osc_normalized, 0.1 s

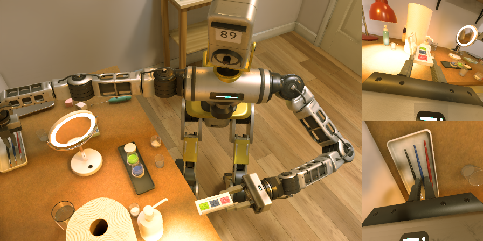R 218 -803 784, 5 -9 -99, -51 85 -11, 11. L 453 -4 866, 34 -94 0, -94 -34 0, 41. Base. Camera 885 -114 1706, -66 -4 -75, -6 100 0

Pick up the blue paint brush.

[0.001, 0.000, -0.008, 0.000, 0.000, 0.000, 0.80, 0.000, 0.000, 0.000, 0.000, 0.000, 0.000, 0.43, 0.000, 0.000, 0.000]
